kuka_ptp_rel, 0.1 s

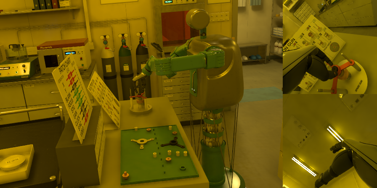R joints 41 70 -81 139 -105 -93 111, 377 -251 347, 93 0 36, -36 0 93, 96, tips 15 -12 123, 21 106 124, 4 106 125. L joints 96 16 -97 107 50 -76 82, 485 -19 137, 2 0 -100, -97 26 -2, 11, tips 16 -28 124, 16 -64 126, 6 -45 63. Torso joints 328. Base. Camera 541 1762 702, -4 -95 -31, -99 6 -8

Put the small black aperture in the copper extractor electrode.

L: PTP_REL {A1 2.05, A2 0.50, A3 1.56, A4 0.31, A5 2.71, A6 -1.01, A7 -1.18}
L: GRIP(17.2)
L: SET_index({index_x 0.0, index_y -1.8, index_z 0.0})
L: SET_middle({middle_x 0.0, middle_y 1.0, middle_z 2.5})
